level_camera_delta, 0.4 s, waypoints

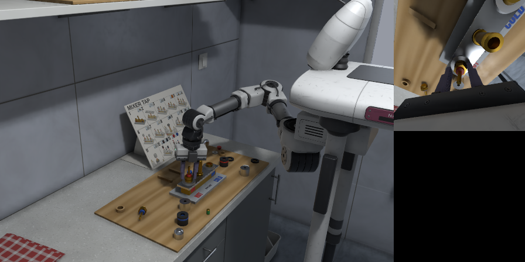R -13 707 1252, -7 100 -1, 98 7 20, 35. Base. Camera 801, 1 39 92, 100 -3 0

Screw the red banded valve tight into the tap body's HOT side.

R499500500507399501500
